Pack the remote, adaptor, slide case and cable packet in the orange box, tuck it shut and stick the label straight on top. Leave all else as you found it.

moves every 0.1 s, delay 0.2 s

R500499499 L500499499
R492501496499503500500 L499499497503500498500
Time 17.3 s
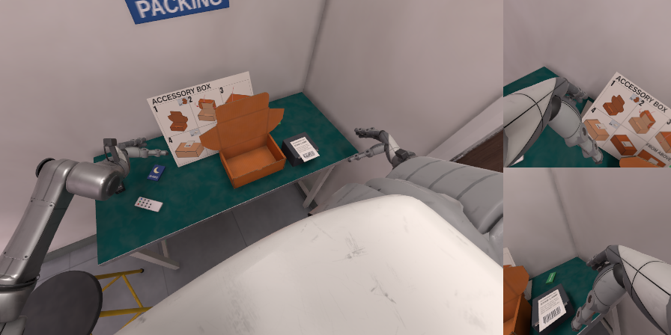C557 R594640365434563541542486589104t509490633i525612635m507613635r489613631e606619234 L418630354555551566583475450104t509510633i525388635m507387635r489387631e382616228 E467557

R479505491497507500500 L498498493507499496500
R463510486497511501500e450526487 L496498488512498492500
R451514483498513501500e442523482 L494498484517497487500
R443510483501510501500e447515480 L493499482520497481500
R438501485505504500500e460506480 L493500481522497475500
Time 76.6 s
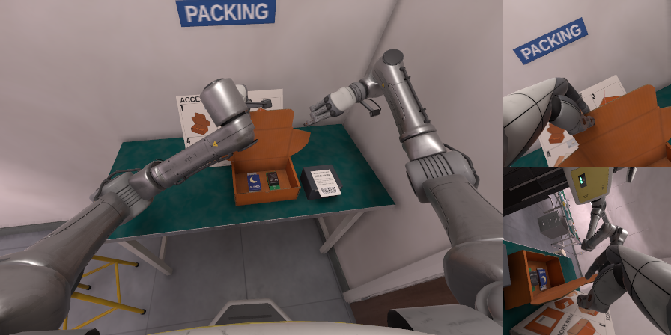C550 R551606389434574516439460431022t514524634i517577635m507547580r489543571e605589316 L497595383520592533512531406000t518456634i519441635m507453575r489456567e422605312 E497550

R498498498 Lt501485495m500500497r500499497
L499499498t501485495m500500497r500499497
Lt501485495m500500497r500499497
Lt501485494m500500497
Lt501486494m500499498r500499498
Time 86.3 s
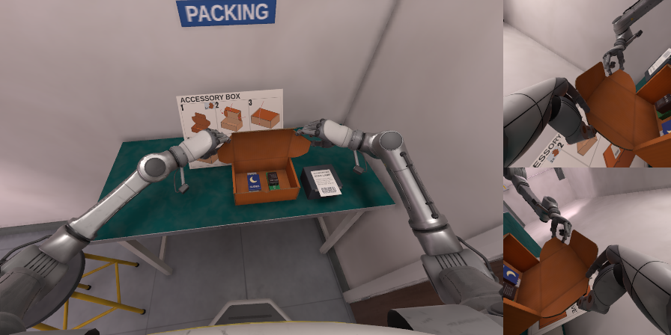C550 R547617382444562554429430507027t514521634i516581635m507547580r489543571e614624273 L476618372541562567434571475018t515474634i517425635m507453579r489456570e383619270 E497550

R498498497493510516500t499495500i501503500 L502497497498489484500t499506500i499494500
R497498497493513514500t500498500i501501500e490512481 L504497497498489485500t500503500i500499500e493494502
R496498497493515512500t499496500i500505500 L505496497498487487500t499505500i500497500e482482513
R495498497494516511500t500498500i500502500 L504496498498485488500i501499500e492490512
R494497497495516510500t499495499i500505500 L503499499496484489500t499504500i500495500e510505505
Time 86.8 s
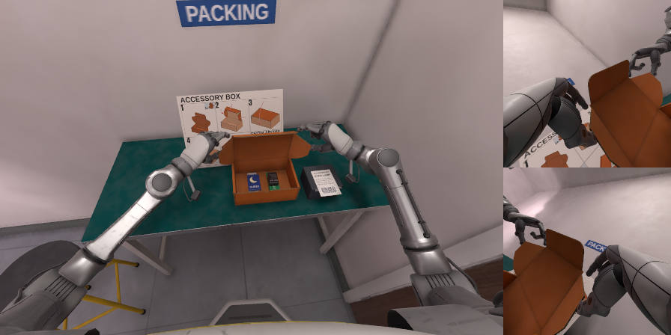C550 R546616381437552558454415527039t512512634i516586635m507547580r489543571e608631264 L477616372545552572463585462034t513485634i516416635m507453581r489456571e389627263 E497550

R494496497495515510500i500503500 L505498499496484489500t500502500i500497500
R492496498492515509500t499494499i500506500 L507497500495484489500t499504499i500495500
R490497500490515508500t500498500i500502500 L509497501493485489500
R488498501488513507500t499496500i500505500e431517499 L510497503491489491500t499505500i500494500e525510510
R488498501488510506500t500498501i500502500e451508504 L512498503491493493500t500502500i500498500e519504514
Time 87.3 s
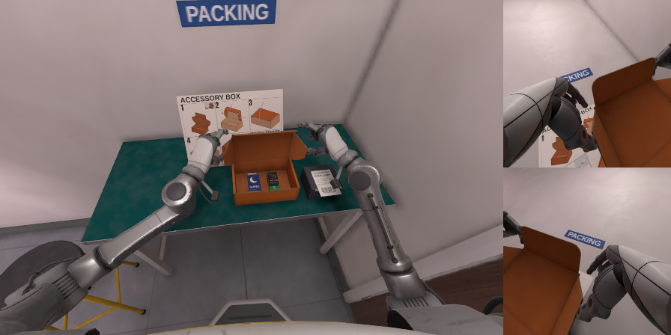C550 R545615380445549567479414546049t511505633i516592635m507547580r489543571e591642255 L478615372536549580492587451043t512491634i516411635m507453581r489456571e393629265 E497550

R487498500491503503500t499496500i500505500e484501507 L513499503492499496500t499504500i500496500e511500514
R487499499495496501500t500498500e516496509 L515499502494504498500t499506500i500494500e504496513
R488500499497492499500e531493511 L514499501496507500500
R489501499498491499500t500501501 L512500501498508500500
R492500499499494500500t500502501 L508500500499506500500
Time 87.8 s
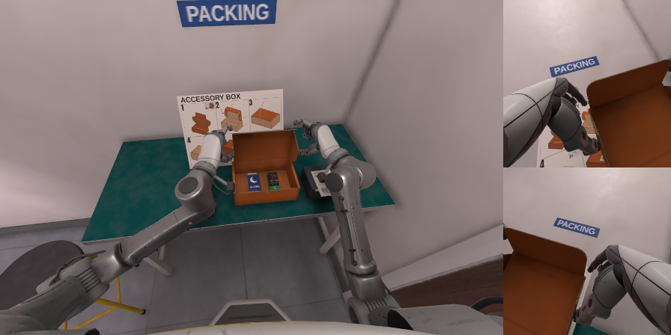C550 R539614381447557563489422561058t510499633i516599635m507547580r489543571e579644257 L485615374536556574505578438054t511499633i516403635m507453581r489456571e400630271 E497550

R496499499499497500500t500503501
Rt500504500 L500499499t500499500
Lt500498500
Rt500504500
Lt500498500
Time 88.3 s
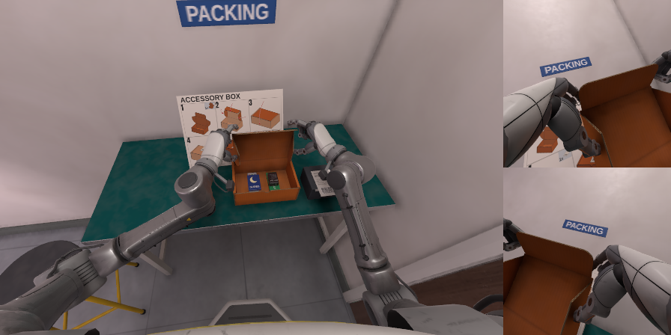C550 R536615380443559557484423562057t510500634i516599635m507547580r489543571e583643259 L487615374541558571501577437057t510501633i516401635m507453581r489456571e399629273 E497550

Lt500498500
R499501495502501500500t500504500i500498500 L501500496501501501500t501495500i500502500
R499503489503501499500t500503500i500497500m500500499r500500499 L501503492502502502500t500495501i500504501m500500499r500500499
R499505484506502498500t500503500i500497500m500500498r500500498 L502505488505501503500m500500497r500500498
R500506483508502498500t500503500i500497500m500500497r500500497 L502506486508500503500t500498500i500501500m499500500r500501500
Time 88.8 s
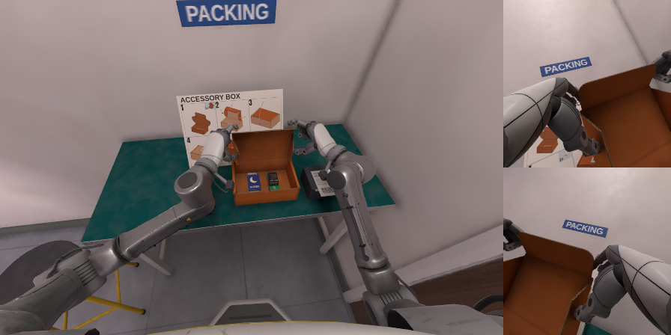C550 R536615380443558558484423561054t511503634i516599635m507547580r489543571e583643258 L487615373540558571500578437054t511498633i516401635m507453581r489456571e398628272 E497550

R500507483511502500500t500501500i501500500m500500501r500500501 L502507484511499503500e511516475
R501509483514502501500i500501500 L502508483514499502500t500501500i500498500r500500501e513517470
R501510482516502501500t500499500 L502510483515498502500t500497500i500502500m500500499r500499499
R501511482516502501500 L503513483515498503500t500497500m501500497r500499498
R501512483516502501500i500499500 L503514484516498503500r500500497
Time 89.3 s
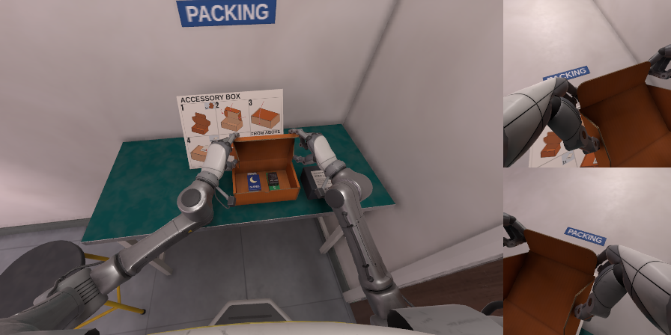C550 R536618372446547570484413546050t511506634i516598635m507547580r489543571e588644243 L488618366537546581495588452050t511495634i516403636m506453580r489457571e403636259 E497550

R501514485515502501500 L503514485516498502500m500500497
R501513487514502501500i500498500 L503512488514499502500
R501511489511502501500 L503510490511499502500i501502500m500500499
R500507493508501501500 L501507493507500501500t500501500m500500501
Lr500500501
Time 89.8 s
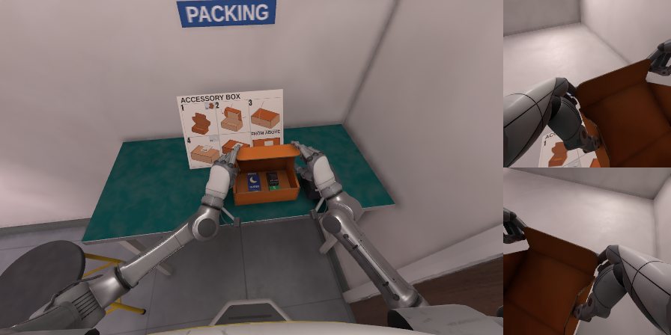C550 R537624365449526582487403522051t511505634i516598635m507547580r489543571e607636241 L489624360531525592492597476048t512493634i516403635m507453576r489456568e400635258 E497550

R500500499 L500500499501500500500i500502500
Lm500500501
Lr500500501
Ri500497501
Rt500501500 L496497499498500500500m500500501
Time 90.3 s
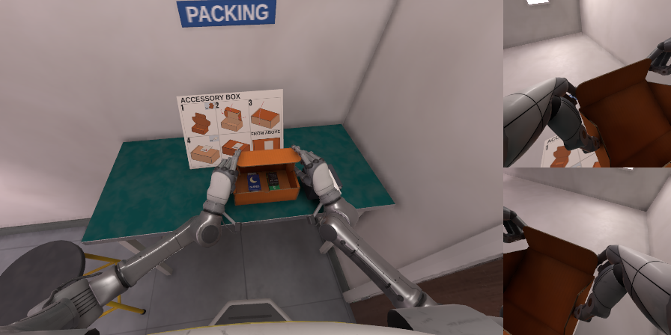C550 R537625364450522584488402518051t511505634i516598635m507547580r489543571e609635242 L489625358531521593492598480049t511493634i516403635m507453578r489456569e400635258 E497550

L491493498494500499500
Rt500502500 L487489497489500499500
Rt500507500i500493500m500500499r500500498 L487485496485500498500t500498500i500502500
Rt501511500i501489500m500500496r500500497 L489481494482500497500t500493500i500506500m500500499
Rt500511500i501488500r500500497 L491477494482500495500t501489500i501511500m500500497r500500497e519513478
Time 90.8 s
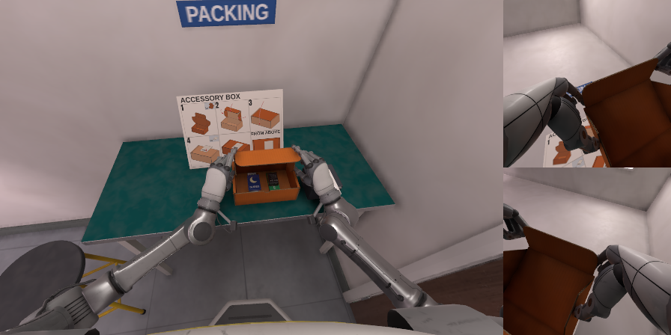C550 R537625364449522584488402518051t511506634i516598636m507547580r489543571e609635242 L485623358531531590493595470049t511494634i516404635m507453579r489456570e399635254 E497550

Rt500508500m500500497r500500497 L494474493482501493500t501487500i501512500e502501502
Rt499502500i500494500m500500497r500500497e503498503 L497473494482502492500t500501500i500501500m500500503r500500502e486490523
Rt499499500i500496500m500500497r500500497 L499473494482502491500t499502500i499500500r500500504e482484532
Rt499497500i500497500m500500497r500501497 L499473494482502491500t500499500i499500500
Rt499497500i500498500m500500499r500501499 L501474494482502492500t501498500i500504500
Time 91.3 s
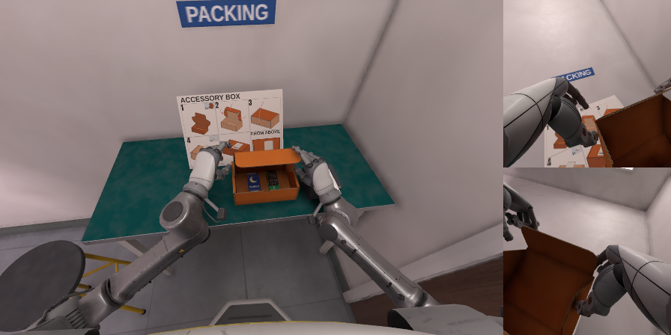C550 R537625364449521584488402518041t513514634i517595635m507547574r489543566e610634242 L483610355541556573502579438036t513486634i516414635m507453579r489457570e399636254 E497550

Rt499497500i500498500m500500501r500501501 L504476496483501493500t500496500
Ri500498500m500500502r500500502 L516484500483499496500t500498500i500503500
Rt500498500m500500503r500500503 L530493506483498500500t500501500i500500501e531492553
Ri500498500m500500503 L540500510483497504500t500499500i499500500e544492556
Rr500500502 L542504511484496506500i500499500e551491552
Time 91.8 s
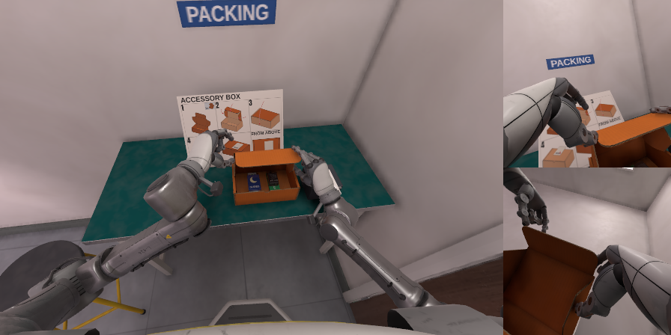C550 R537625364450522584488402518045t512511634i516596635m507547574r489544566e610634242 L487602353548569554509558419030t513482634i516418635m507453580r489456571e398630268 E497550

Rt500498500m500500502 L533510509487496507500e543493536
Rr500499501 L519517508492496508500e526497519
Rr500499501 L506522507497496508500e512499507
L501524507499496507500i500501500e505501501
Ri500498500r500500501 L499522507499497506500
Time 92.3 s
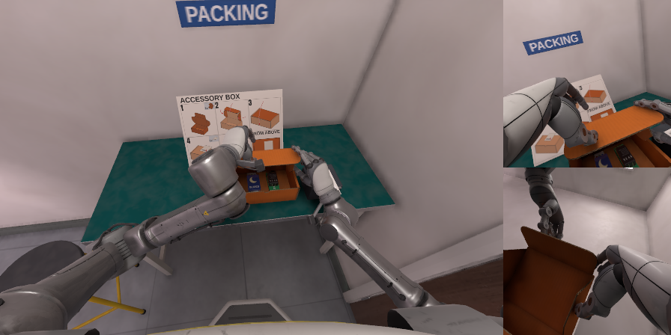C550 R537625363449522584488402518047t512509634i517597635m507547578r489544569e609634242 L502608358537584541509540409030t513481634i516417636m507453580r489456571e417627288 E497550

Rm500500501 L499520507499498505500
R503497500498500500500t500498500i500501500 L499517506500498504500
R508493500495500499500t500501500i500499500 L499515504
R510489500490500499500t500499500i500500501m500500502r500500502 L499515499504500501500
R509485499486500499500i500498500 L499515492508500501500
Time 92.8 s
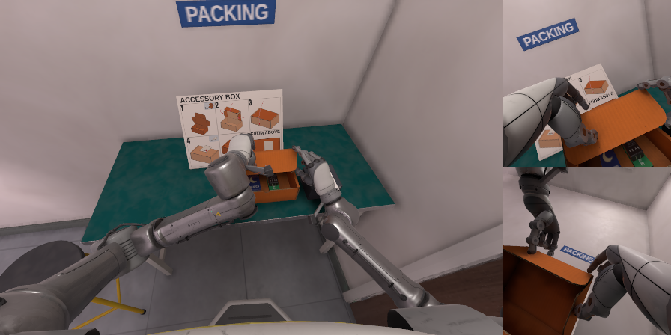C550 R538625364450523583487403520048t511507634i516595635m507547579r489544570e609634242 L502619361527587541510540409029t513481634i516418636m507453580r489456571e420628288 E497550

R508484498484500498500t501503500i500495500m500500501r500500501 L499516487512500501500
R508484499482501496500t501507500i500492500 L500516485514500501500e489510478
R504487505481504494500t502509500i500490500e429522510 L500518486514500501500
R500491512479508491500t502510500i500489500e440515527 L500520487514500501500
R497492516478510489500t502510500i500489500e460507541 L500521488515501501500
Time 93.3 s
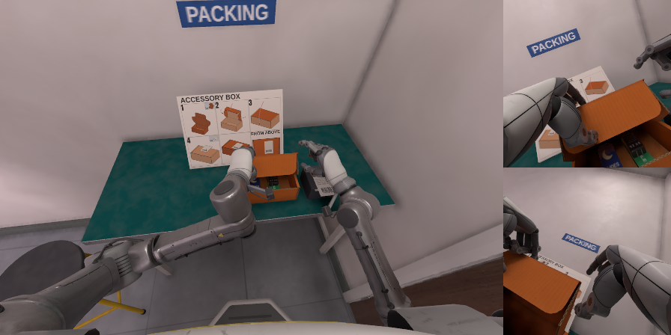C550 R543618364452549573483414547038t512513634i516587636m507547580r489544571e583645236 L503627357524579557509556418031t513481634i516416636m507453580r489456571e416633279 E497550

R496491518477511488500t501508500i500489500e481500550 L500522489515501501500
R495491518478511488500t501507500i500489500e499493557 L500522491513501501500i500503499
R495491518478511488500t501507500i500495500e512487562 L500521493510501501500t500501500i500501499
R497493515481509490500t502509500i500496500e512485556 L501517493503501500500
R500495510485507491500t500501500i500496499e504487544 L501511493495501499500i500501500
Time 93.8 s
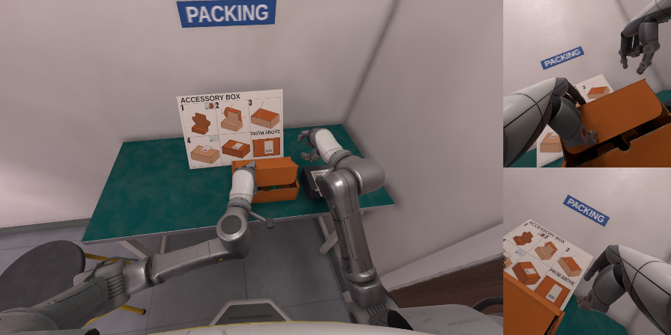C550 R543616372474579556480439577019t514524634i517571636m507547580r489544571e573646254 L503635353522565572507573432031t513482634i516416635m507453580r489457571e413636270 E497550

R506501498490505493500i500499500e502494520 L501506492487500498500
R513507486495504495500t500501500i500499500 L500503492482500498500t500501500i500501500
R522514474499503498500t501504500i500501500 L501503491480500498500i500501500
R528519466502502499500t501505500 L501504490480500498500
R532522463503502499500i500497499 L501506490482500498500t499503500i500500501e507500504
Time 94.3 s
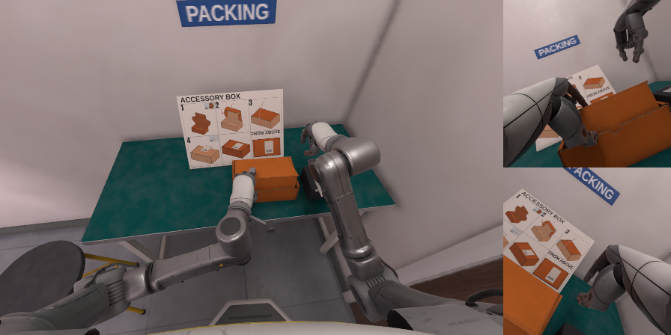C550 R547617371489590541483457589013t515528634i517569635m507547580r489544571e577642269 L504640348524576560509560421034t513484634i516413635m507453580r489456571e414638266 E497550

R533523463504502499500t500499500i500501500 L501507491485500498500e505499505
R532523463504502499500t499500500i500501500 L501508493488500499500
R532523464503502499500t500505499i500497499m500500499r500500499 L500509495490500499500i501505500
R527520469503502500500t501510498i501491498m500500496r500500497 L500508496493500500500
R521516475502502500500t501511497i501490497r500500497 L500508497496500500500i501506500
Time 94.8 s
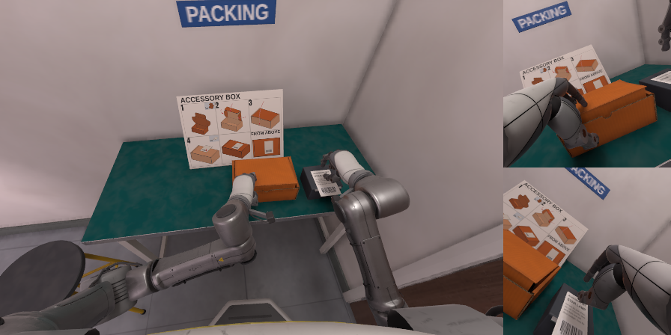C550 R563629353492588547486452587010t515531634i517569635m507547580r489544571e584645240 L504645344527589538510536407040t512487634i516408636m507453580r489456571e417638268 E497550

R512509485t499496501i499504501m500500499r500500499 L499507498
R505503493t499493502m500500502r500500503 L499507499i500505499
Rr500500503 L499505500
Rm500500502
hold
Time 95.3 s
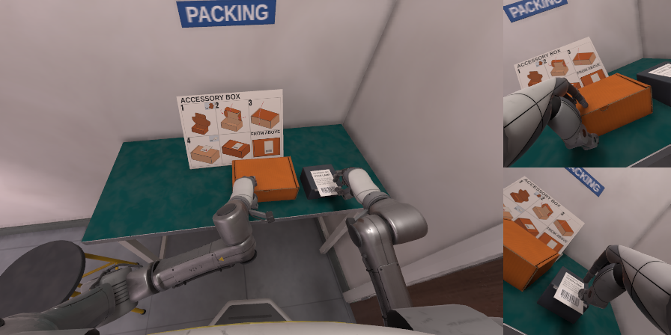C550 R571635345493587549488451586007t516534634i517567635m507547578r489543571e587643222 L504649343527590533510532406038t512487634i517412635m507453580r489456571e417639267 E497550

R499499499501500500500
Li499502500
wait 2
Li499501501
R499499500
hold
R500500500
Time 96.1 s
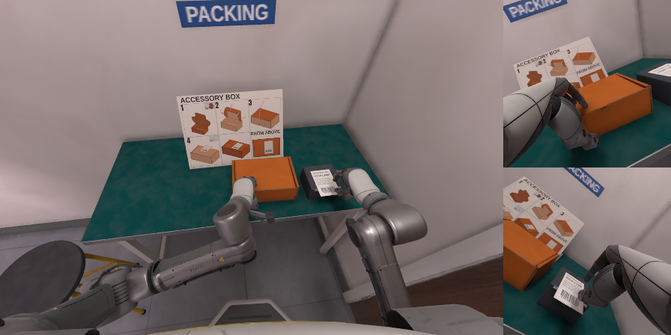C550 R571635345493587550488450586009t516533634i516568635m507547580r489544571e587643221 L504649343527590533510532406038t512487634i516413636m507453580r489456571e417639267 E497550

hold
Li500500499
L499501499
R499502499 L499499499
R499511497 L498491498i500499500
R499519495 L495482498
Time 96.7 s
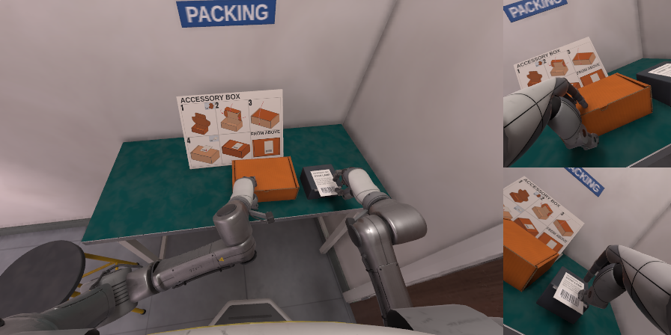C550 R571635345493587550488450586009t516533634i516568635m507547580r489544571e587643221 L504649343527590533510532406038t512487634i516412635m507453580r489456571e417639267 E497550

R500521496 L488472497500500501500e494495510
R500518498 L479467498500501503500e487491514
R499515501 L469465503501501506500e479486517
R499512503 L464466507502502508500e475483518
R498509505 L467472508502502508500e477483517
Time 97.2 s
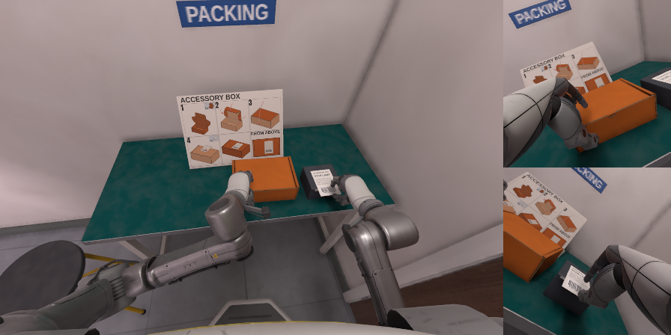C550 R571644344493587550488450586009t516533634i516568635m507547580r489544571e584642216 L498637343525591533508532406038t512487634i516411635m507453580r489456571e412635271 E497550

R498505506 L475479505501501506500
R499500507 L487489502
R499497507 L496495500
R499494506
R499493504t501503500i500499500
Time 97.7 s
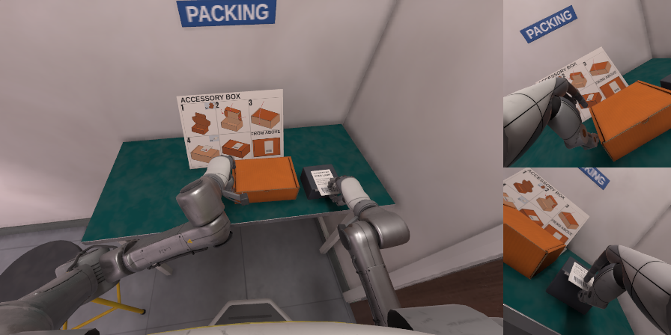C550 R571647347493587550488450586009t516533634i516568635m507547580r489544571e584643219 L486627346517592535503534406038t512487634i516411635m507453580r489456571e405630276 E497550

R500494502t501506500i500497500
R499495501
R499496500t501505500i501496500
R500496499t501504500i501496500
Rt500504500
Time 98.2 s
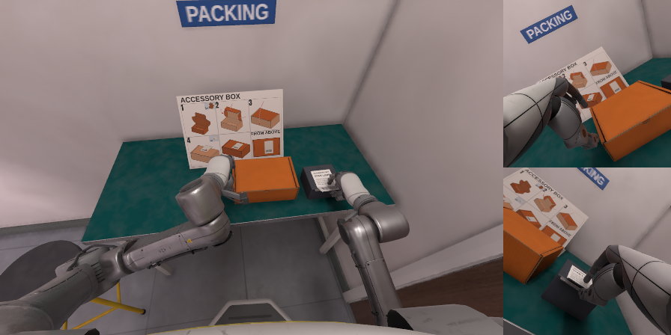C550 R570645349493587550488450586003t516537634i517566635m507547580r489544571e584643221 L486627346517592535503535406038t512487634i516411635m507453580r489456571e405630276 E497550

R500498499t501504500i500496500
Rt501504500
Rt501504500i500496500
Ri500496500
hold
